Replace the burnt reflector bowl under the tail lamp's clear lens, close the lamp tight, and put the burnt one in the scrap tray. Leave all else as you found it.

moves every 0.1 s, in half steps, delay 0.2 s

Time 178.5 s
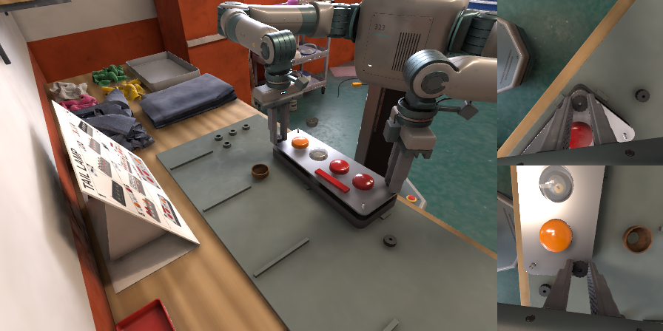C539 R516619429500600500405500469024e484549508 L580619375500600500469500405024e664561373

R501498501499644501500e504486496 L500498503500644500500
R501498501499644501500 L500498503500644500500
R501498501500646500500 L500498503500644500500
R501498501500646500500e506484495 L500498503500644500500
R501498501500644500500 L500498503500644500500
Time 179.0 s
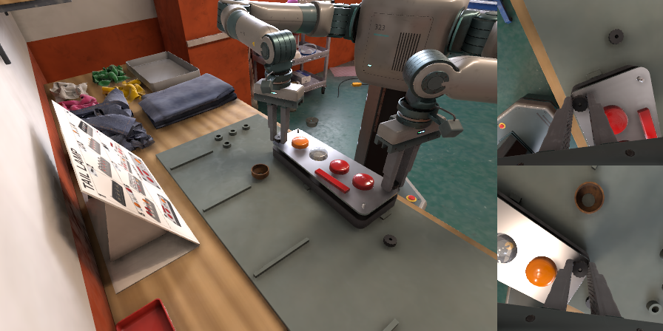C539 R516619429500600500427500569024e484546508 L580619375500600500402500481024e664561373

R501498501500644500500 L500498503500646500500
R501498501500642500500e506482497 L500498503500642500500
R500498503500636500500 L500498503500636500500
R500498503500618500500 L500498503500618500500e493496501
R500498503500586500500 L500498503500586500500
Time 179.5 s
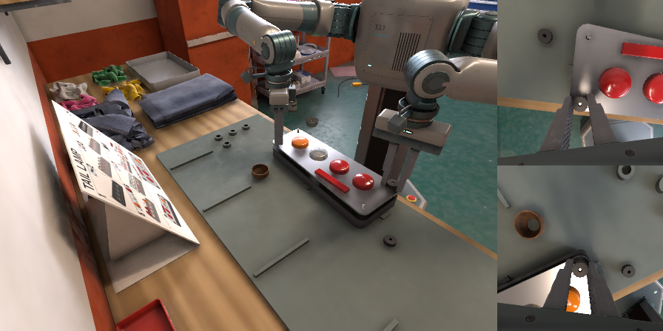C539 R516619429500600500525500597024e485542508 L580619375500600500436500577024e664563373

R500498503500552500500 L500496503500552500500
L500496503500526500500
R501498501500510500500
hold
hold
